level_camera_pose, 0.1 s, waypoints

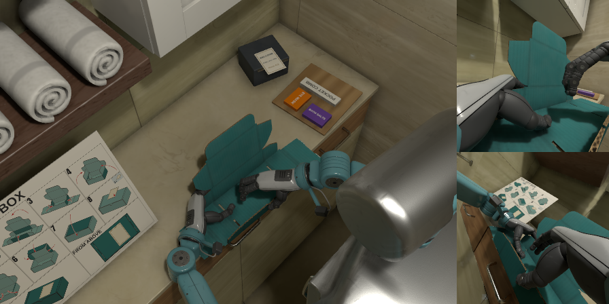R 30 1088 544, -38 92 -5, -91 -36 22, 59, tips 17 9 125, 21 83 125, 4 83 125. L -60 1133 577, 66 49 57, 43 39 -82, 46, tips 26 -17 123, 21 -79 126, 4 -78 126. Base. Camera 2010, -3 84 54, 100 4 0
R507772386462592495409464522059t500500500i500500500m500500500 L485783394566549557543539418046t500500500i500500500m500500500 B500500500

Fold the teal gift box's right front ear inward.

R502775394465594496409468527058t497500499 L485787394564551557541540418058t472513497i500502500
